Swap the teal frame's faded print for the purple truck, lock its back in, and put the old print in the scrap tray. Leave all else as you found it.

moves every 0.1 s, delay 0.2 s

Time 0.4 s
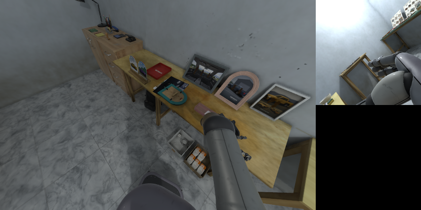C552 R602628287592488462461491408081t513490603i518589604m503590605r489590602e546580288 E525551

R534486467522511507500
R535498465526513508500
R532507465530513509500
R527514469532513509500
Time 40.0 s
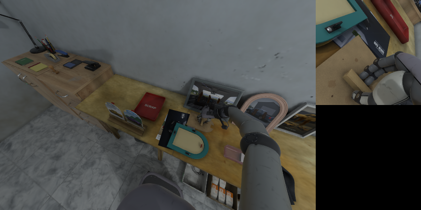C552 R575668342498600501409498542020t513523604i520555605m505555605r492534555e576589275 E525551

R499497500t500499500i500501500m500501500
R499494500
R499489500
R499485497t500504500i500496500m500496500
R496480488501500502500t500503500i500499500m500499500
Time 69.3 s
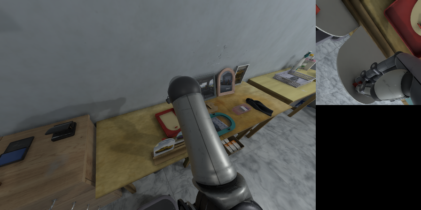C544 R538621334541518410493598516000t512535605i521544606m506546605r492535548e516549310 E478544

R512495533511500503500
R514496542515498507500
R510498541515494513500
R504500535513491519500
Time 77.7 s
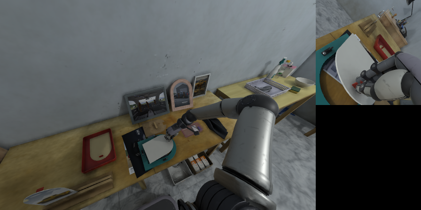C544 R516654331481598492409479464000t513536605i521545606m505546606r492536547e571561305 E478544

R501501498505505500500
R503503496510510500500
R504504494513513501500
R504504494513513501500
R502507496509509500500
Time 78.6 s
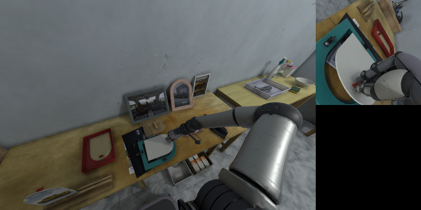C544 R518658330481597512404484476000t513536605i521545606m505546606r492536547e580563297 E478544

R498504500500492500500
R496501499500489500500
R496500499499488500500
R497502500497491499500
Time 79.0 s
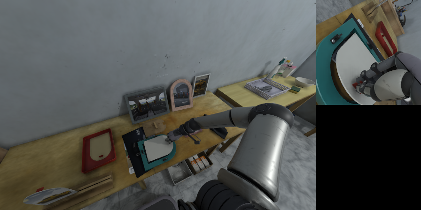C544 R517660330480597510406484469000t513536605i521544606m505546605r492536547e578565300 E478544

R498504502496495498500
R498506503494499497500
R498506502494500497500
R497506500496502498500
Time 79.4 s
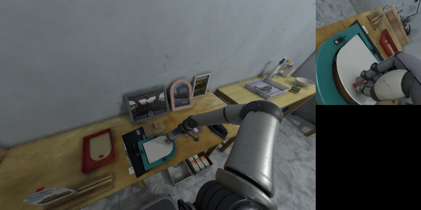C544 R516662330481598505409484462000t513536605i521545606m505546605r492536547e574565303 E478544

R496505498499503499500
R495504498501504499500
R496504497501504499500
R497505498501504499500
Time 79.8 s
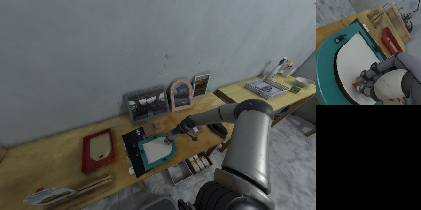C544 R516664330483599502407485465000t513535605i521544606m505546605r492536547e572566305 E478544

R498507498501503499500
R499507499501503499500
R500507499501502499500m500494497
hold
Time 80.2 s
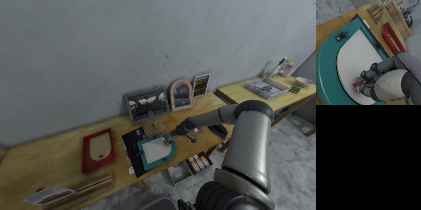C544 R515666330485599504406486469000t513535605i520544606m505546605r492536547e572567305 E478544

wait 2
Rt502512496i498493497m500495498
Rt501504499i499498499m500498499
Rt500499500i500501500m500501500
Rt500498500i500502500m500502500
Rt500497500i500503500m500503500
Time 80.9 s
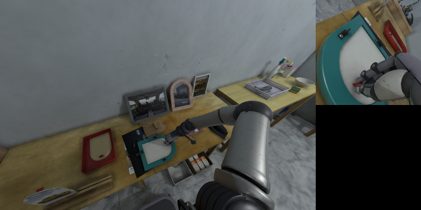C544 R515667330485599504405487470000t512534605i520545606m506546605r492536547e573568305 E478544

Rt500496500i500504500m500504500
Rt500494500i500506500m500505500r500499504
Rm500502500r500498505
Rr500498506
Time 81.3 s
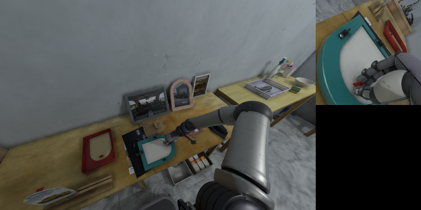C544 R515667330485599504405487470008t512530605i520549606m506551605r492536548e573568305 E478544

Rr500499504
Rr500500503
R499497499
R498494499
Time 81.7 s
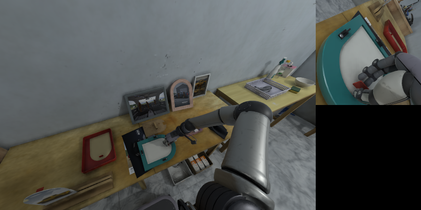C544 R515667330485599504405487470013t512527605i521552606m506551605r492534554e573568305 E478544

R498489499r500500501
R497485501t500497500i499503500m500504501
R492481511500499499500t500493499i499507499m500508500
R486481523500499497500m500507500
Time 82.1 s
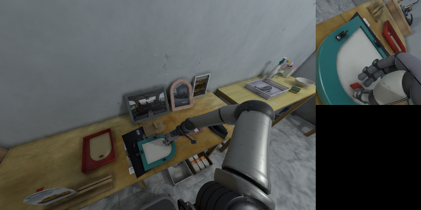C544 R515664330485599504405487470014t512526605i520553606m506552605r492534555e573566305 E478544

R477484538499498495500t500496500i500504500
R471488548499497494500e450496525
R466494555498497494500
R464500557499496494500
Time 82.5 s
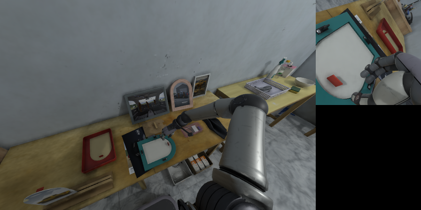C544 R509659341490599503406491468027t512520605i520559605m506559605r492534556e562562310 E478544

R465507555499497494500
R468511550499497494500
R474513539499498495500
R481512528
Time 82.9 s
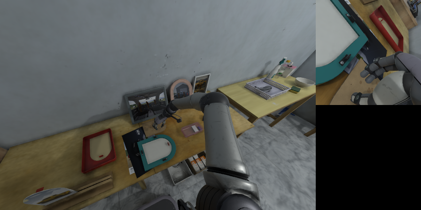C544 R498660360497600500407498464027t512520605i520559605m506559605r492534556e541571318 E478544

R489508516
R496503507501500499500
hold
hold
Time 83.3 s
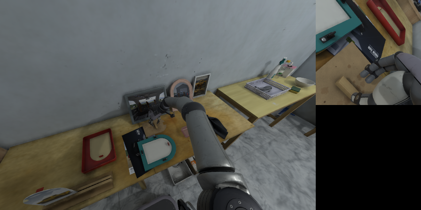C544 R493664367500600499407500463027t512520605i520559605m506559605r492534556e532582319 E478544

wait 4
R501499499
hold
hold
hold
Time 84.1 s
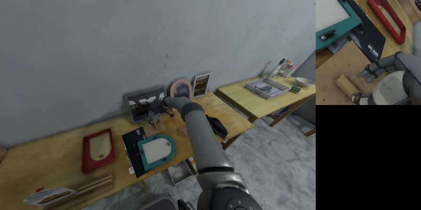C544 R493664368500600500407500463027t512520605i520559605m506559605r492534556e532582319 E478544

hold
R499504500
R499509500
R499511499500500501500
R499510499
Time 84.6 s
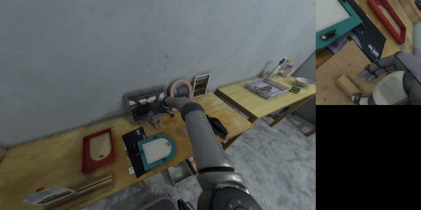C544 R493665368500600500407500463027t512520605i520559605m506559605r492534556e531584319 E478544

R499509499
R500508500
R500505499
R500502499
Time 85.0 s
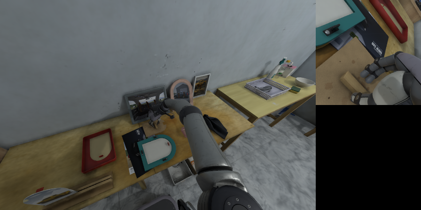C544 R493669368499600500407499463027t512520605i520559605m506559605r492534556e530588319 E478544

hold
hold
Rt500506500i500495500m500496500
Rt500507500m500495500
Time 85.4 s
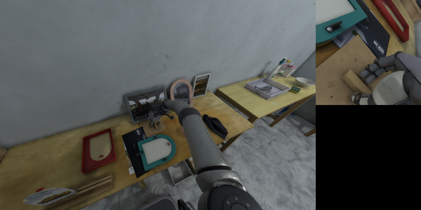C544 R493670368499600500407500463027t512520605i520559605m506559605r492534556e530588318 E478544

Ri500494500m500495500
Rt500505500i500494500m500495500
Rt500505500i500494500m500495500
Rt500505500i500494500m500495500
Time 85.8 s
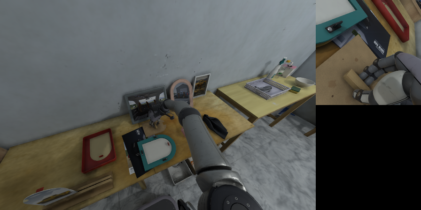C544 R493670368500600500407500463014t512527605i520552606m506553605r492534556e530588318 E478544

Rt500502499i500498499m500499500
Rt501509497i499495498m499497498r500500499
Rt502516494i499493497m499495497r500500497
Rt502519493i498491497m499493497
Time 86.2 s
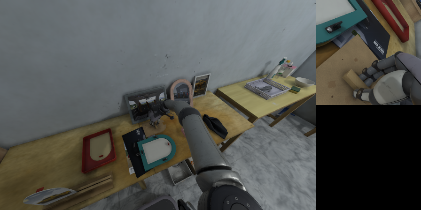C544 R493670368500600500407500463011t512527605i520550606m505551605r492534555e530588318 E478544

Rm500493497
R499497499i498490497m500492497r500500498
R499494499r500500498
R500490499r500500498
R500486499
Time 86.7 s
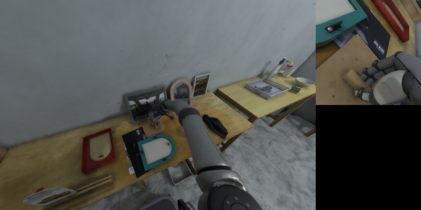C544 R493670368499600500407499463009t512529604i520550606m505551605r492534552e530588318 E478544

R500482499r500500498
R499479499
R499477499
R499477499m499492496r500501498
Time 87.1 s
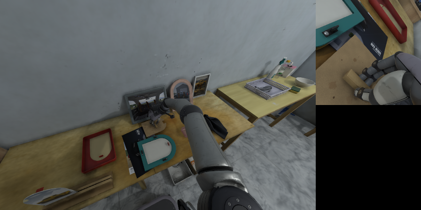C544 R493665368500600500407500463009t512529604i520550606m505551605r492534550e532583319 E478544

R500484499
hold
R500497499
Ri498490496r499501499
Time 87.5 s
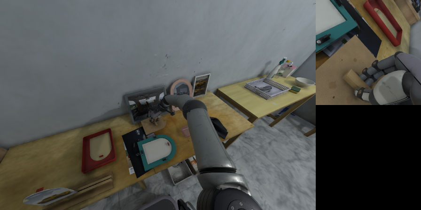C544 R493659368499600500407500463009t512529604i520550606m505551605r492535548e533578319 E478544

hold
R500498497
R502495485500500499500
R504491471501500498500
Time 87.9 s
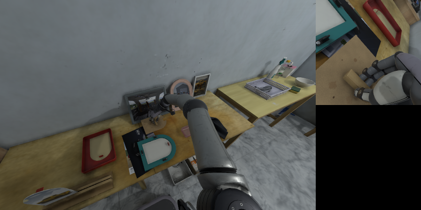C544 R493659368500600500407500463009t512529604i520550606m505551605r491536547e533577319 E478544

R506489454501500497500
R508489443501501496500
R509493436500501495500e522452484
R510496433500501495500
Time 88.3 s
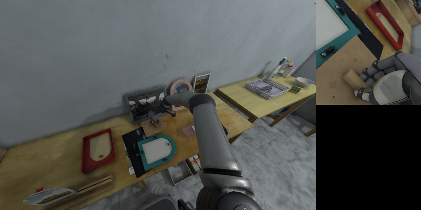C544 R495656358502600501407502463009t512529604i520550606m505551605r491536547e541564316 E478544

R509500435500501495500
R509502439500501495500
R507504450500501496500
R505504463
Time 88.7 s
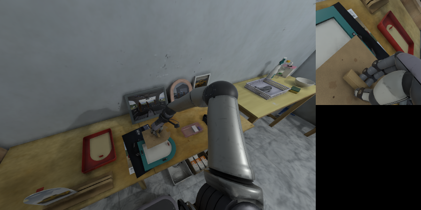C544 R498655337508600502407508465009t512529604i520550606m505551605r491536547e547551311 E478544

R503503478
hold
hold
hold
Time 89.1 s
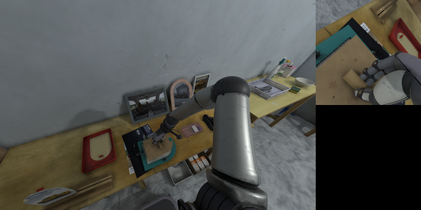C544 R500657325511599502407511466009t512529604i520550606m505551605r491536547e549549310 E478544

hold
hold
R500504501504504500500
R501509503508507500500
R502510502508507501500
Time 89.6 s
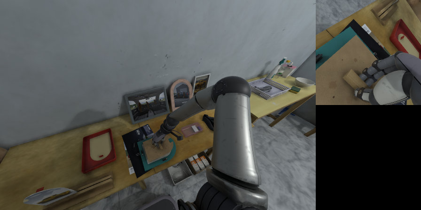C544 R500657325511599503406511467009t512529604i520550606m505551605r491536547e549549310 E478544

R501509501
R500507499
R499506499
R499504497500496500500
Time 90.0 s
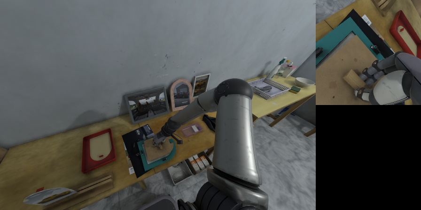C544 R501661325510599509404512473009t512529604i520550606m505551605r491536547e551551310 E478544

R499502495500491500500
R499500494499488500500
R499500494499488500500
R498501496497492499500
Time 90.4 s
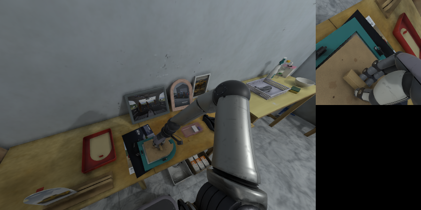C544 R501662324509599510407512466009t512529604i520550606m505551605r491536547e551553311 E478544

R498503498495496499500
R497504500494500498500
R497505501494501498500
R496504500495503499500
